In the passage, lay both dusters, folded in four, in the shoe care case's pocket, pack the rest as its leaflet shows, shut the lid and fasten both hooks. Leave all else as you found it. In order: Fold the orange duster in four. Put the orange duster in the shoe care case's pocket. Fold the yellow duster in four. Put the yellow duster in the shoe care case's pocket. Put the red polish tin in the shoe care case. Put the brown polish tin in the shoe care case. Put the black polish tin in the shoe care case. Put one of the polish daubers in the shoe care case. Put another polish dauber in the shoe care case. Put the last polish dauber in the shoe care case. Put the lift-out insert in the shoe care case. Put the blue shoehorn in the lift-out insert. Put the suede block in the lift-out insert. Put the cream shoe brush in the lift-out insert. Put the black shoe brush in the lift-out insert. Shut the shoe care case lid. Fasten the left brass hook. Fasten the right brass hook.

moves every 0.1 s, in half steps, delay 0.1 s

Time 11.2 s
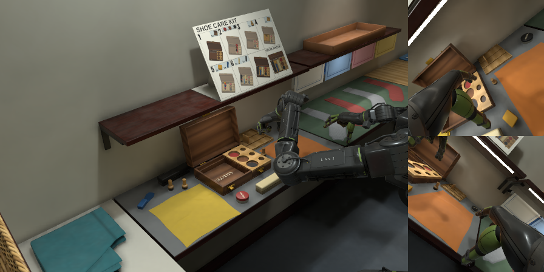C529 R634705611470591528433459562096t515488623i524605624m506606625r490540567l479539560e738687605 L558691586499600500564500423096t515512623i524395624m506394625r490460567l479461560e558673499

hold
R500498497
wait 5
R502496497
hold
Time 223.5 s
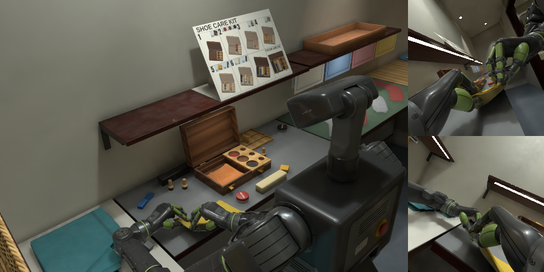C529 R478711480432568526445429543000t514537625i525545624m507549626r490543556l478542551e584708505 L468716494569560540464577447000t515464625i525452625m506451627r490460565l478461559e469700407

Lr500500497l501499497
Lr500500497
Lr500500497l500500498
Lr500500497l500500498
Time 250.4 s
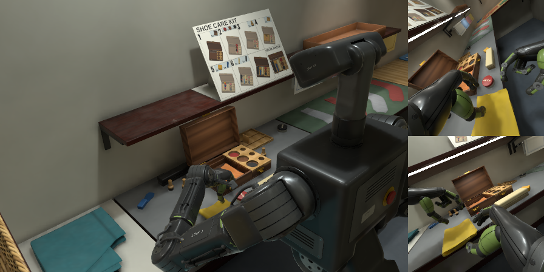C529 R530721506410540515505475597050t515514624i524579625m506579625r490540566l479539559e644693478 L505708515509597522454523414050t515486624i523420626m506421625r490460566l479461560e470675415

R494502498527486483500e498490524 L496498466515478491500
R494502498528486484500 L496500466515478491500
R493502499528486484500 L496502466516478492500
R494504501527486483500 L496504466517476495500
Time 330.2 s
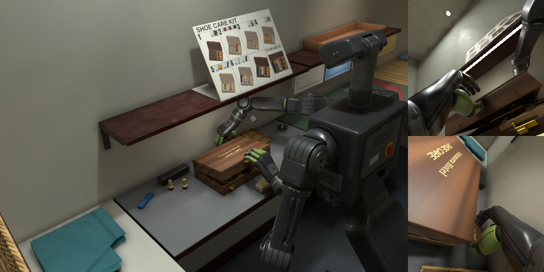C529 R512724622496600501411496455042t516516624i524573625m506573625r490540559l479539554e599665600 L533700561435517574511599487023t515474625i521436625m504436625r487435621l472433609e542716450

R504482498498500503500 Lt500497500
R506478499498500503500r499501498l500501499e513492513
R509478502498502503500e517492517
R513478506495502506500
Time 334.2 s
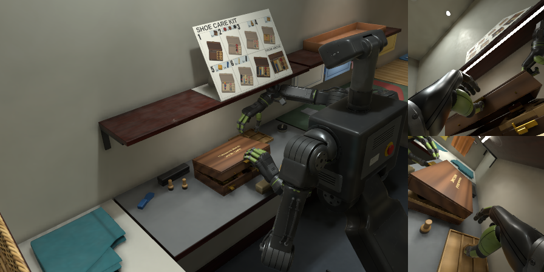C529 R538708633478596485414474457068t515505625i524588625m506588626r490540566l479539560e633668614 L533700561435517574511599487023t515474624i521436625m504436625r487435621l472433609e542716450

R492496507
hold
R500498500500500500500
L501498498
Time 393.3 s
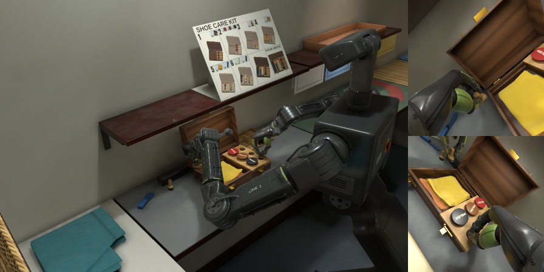C529 R547712588497600501412497547000t518538624i522549624m506555626r490543556l478541551e633676619 L478702562491598515552517417005t515464624i524443625m506446625r490457556l478458551e502683462

Rt498504499i501502501m500498499r500500501l500500501
Rt498496500i501509501m500505500r500500503l500500503
Rt498489501i502516501m500512500r500499506l501498506
Rt497486501i500516500m500513500r500498508l500499504
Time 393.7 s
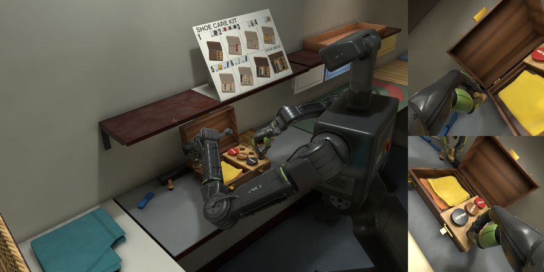C529 R547712588498600501412497547001t517539623i523553625m506556625r490543557l478541552e633676619 L478702562491598515552517417005t515464624i524443625m506446625r490457556l478458551e502683462

Rt498488501m500509500r500498506
Rt499495500l500500502
Rt500499500r500500502
Rt500501500r500500501
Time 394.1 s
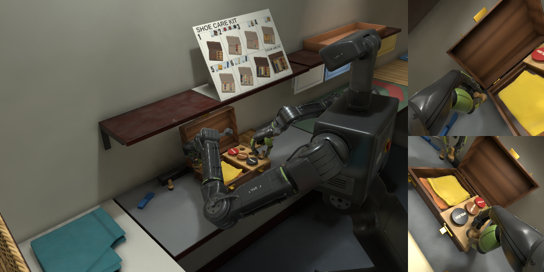C529 R547713588498600501412497547029t515524625i524568625m506569625r490541565l478540557e633676619 L479702562491598515552517417005t515464624i524443625m506446625r490457556l478458551e502683463

Rl501500501
hold
hold
Rl500499501
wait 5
R506498505
R511498512
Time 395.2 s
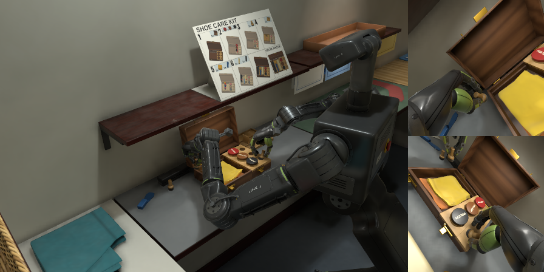C529 R547713588498600501412497547028t515525625i523569625m506569625r490541566l479539559e633676619 L478702562491598515552517417005t515464624i524443625m506446625r490457556l478458551e502683463

R515500517
R515500520
R510500523
R503500525
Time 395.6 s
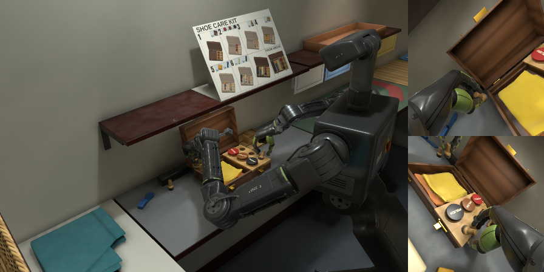C529 R550713593498600502412497547028t515525625i523569625m506569625r490541566l479539559e638674620 L479701562491598515552517417005t515464624i524443625m506446625r490457556l478458551e502683463

R497500520
R493498512
R490498503
R490498497
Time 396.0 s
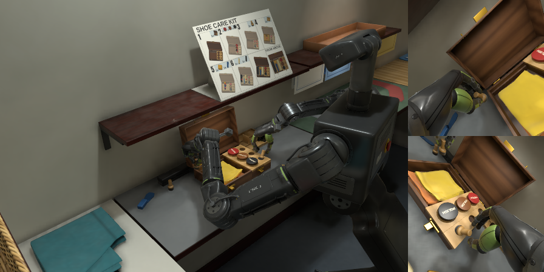C529 R549713597498600501412497547028t515525625i523569625m506569625r490541566l479539559e640673621 L478702562491598515552517417005t515464624i524443625m506446625r490457556l478458551e502683463

R491498493
R492498491
R493498489
R495498491
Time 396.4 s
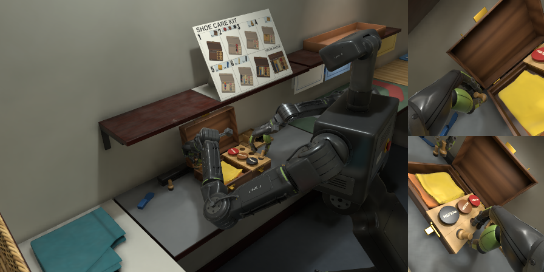C529 R547713596498600501412497547028t515525625i523569625m506569625r490541566l479539559e637674620 L479702562491598515552517417005t515464624i524443625m506446625r490457556l478458551e502683463

R493498492
R495498493
R497498495
hold
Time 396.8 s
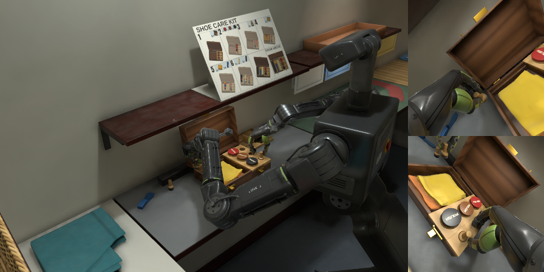C529 R545713594498600501412497547028t515525625i523569625m506569625r490541566l479539559e635675620 L479702562491598515552517417005t515464624i524443625m506446625r490457556l478458551e502683463

hold
hold
R504496501
R506494505
R509494507
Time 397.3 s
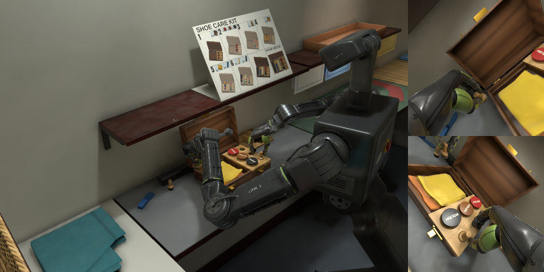C529 R546713594498600501412497547028t515525625i523569625m506569625r490541566l479539559e635675620 L478702562491598515552517417005t515464624i524443625m506446625r490457556l478458551e502683463

R511492512500498503500
R512492517500494503500
R513494523502490504500
R512496530503484505500 L507498503
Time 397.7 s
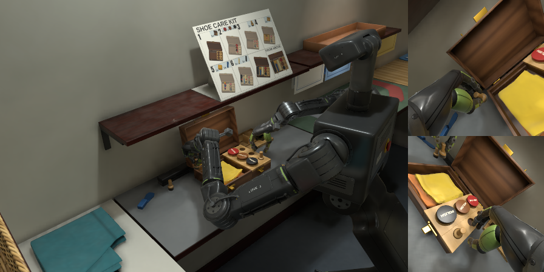C529 R548712598496600502410496544028t515525625i523569625m506569625r490541566l479539559e639672621 L479702562491598515552517417005t515464624i524443625m506446625r490457556l478458551e502683462

R511498537505476507500 L517496511500498500500
R510498542505474509500 L531496522500494500500
R509498543507474511500 L539496531500492500500
R509498543507472511500 L544496538500492500500
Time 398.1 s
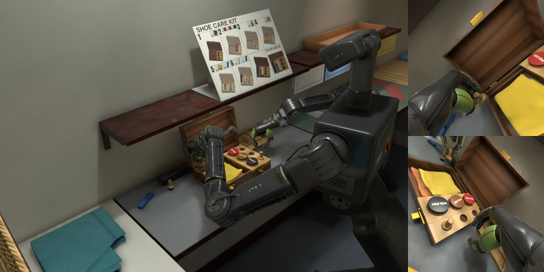C529 R550712607490599505404489527028t515525625i523569625m506569625r490541566l479539559e650667621 L483701565491598515555517418005t515464624i524443625m506446625r490457556l478458551e502683466

R509498543505472509500 L547496540498490499500
R508496542505472509500 L548496539497490500500
R504496539507472508500 L547496537499490502500
R498498537506472505500 L547498537500490500500
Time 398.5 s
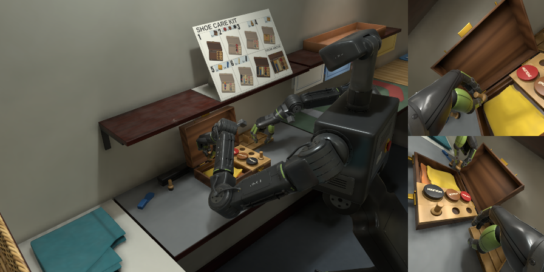C529 R551712617482598506402482505028t515525625i523569625m506569625r490541566l479539559e658661621 L493701574490599513561516422005t515464624i524443625m506446625r490457556l478458551e505685477

R491500534506472505500 L547498537500490500500
R484498533507472503500e481492508 L547496537500490500500
R482498532507472501500 L548496539498492499500t499490497
R481498531506470499500 L547498537498492499500e523492554
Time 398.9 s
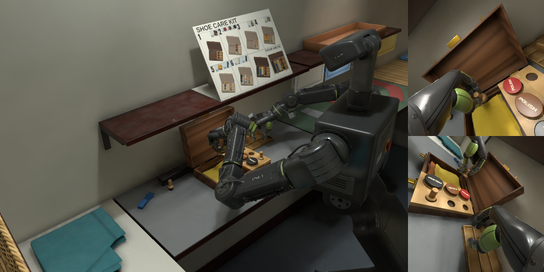C529 R549712625479597507403480483028t515525625i523569625m506569625r490541566l479539559e657659622 L503701583489599512567516427005t515464624i524443625m506446625r490457556l478458551e510686489

R480500528506470499500 L547498537498490499500e526490554
R480498528507470501500 L547498537500490497500e530490555
R480498528507470501500 L547496537498492496500e532488553
R480498528507472501500 L546496539497492498500e523474552
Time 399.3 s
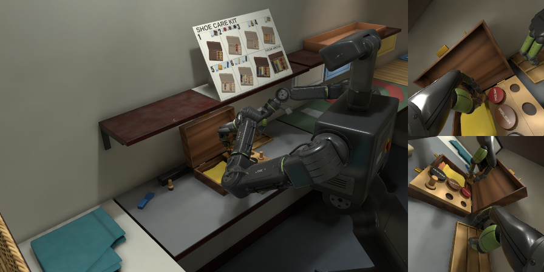C529 R544712632478597505410481461028t515525625i523569625m506569625r490541566l479539559e649661623 L514701592490599510572514432005t514465624i524443625m506446625r490457556l478458551e516685500

R482500526508474499500 L546498539498492499500e514460550
R480500522508476496500 L541500535498492499500e514458547
R479500517509478492500 L538502533498492496500t501490497e518464542
R479500514510484490500 L530504527498494496500t502489496m500504498e517468537
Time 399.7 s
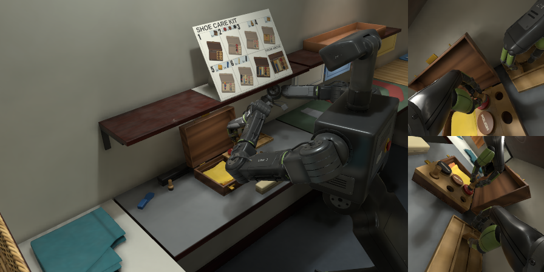C529 R540713638478597505419485443028t515525625i523569625m506569625r490541566l479539559e639664624 L523702601491599507576511436005t514465624i524443625m506446625r490457556l478458551e520677511

R480502509509488489500 L522506520498496496500e513470528
R486500504506492492500 L515510517498498496500t501489497i498508497e511476522
R492498501505494494500 L510514513498500496500t501490497i498507497e510486516
R497498500 L508512506e506490512
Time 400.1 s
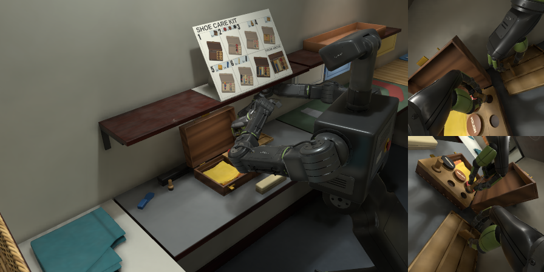C529 R537714640484598509423494436028t515525625i523569625m506569625r490541566l479539559e629663624 L527704606494600504578507438005t515465624i524443625m506446625r490457556l478458551e523671517

L506510502e502492507
L501508498e499492504
L500504497e498492503
Le499494504
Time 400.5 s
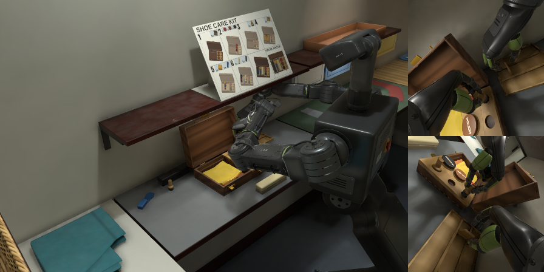C529 R536714640485598509424495435028t515525625i523569625m506569625r490541566l479539559e627662624 L528707607495600504578506438005t515465624i524443625m506446625r490457556l478458551e523669518

L500498497
L500498497500498500500
hold
hold
